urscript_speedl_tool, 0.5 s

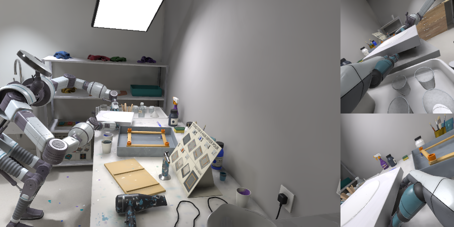R -416 733 2045, -1 47 88, 100 -2 2, 81, tips 21 -14 152, 21 120 155, 8 54 93. L -477 788 2439, 4 98 -21, -47 21 86, 36, tips 73 -128 92, 37 -178 118, 7 -190 126. Base. Camera 1560, 2 27 96, 100 -8 0

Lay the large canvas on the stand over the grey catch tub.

speedl(in_tool([0.129, 0.011, -0.082, 0.03, 0.00, 0.00]), a=5) # right
rq_move(84) # right
set_thumb([0.002, 0.001, 0.000]) # right
set_index([0.002, 0.000, -0.001]) # right
set_middle([0.000, 0.000, 0.000]) # right
speedl(in_tool([0.007, -0.042, -0.152, -0.06, -0.04, -0.01]), a=5) # left
rq_move(180) # left
set_thumb([0.000, 0.000, 0.000]) # left
set_index([-0.001, 0.003, 0.003]) # left
set_middle([0.000, 0.000, 0.000]) # left
set_base([0.000, 0.000, 0.000])
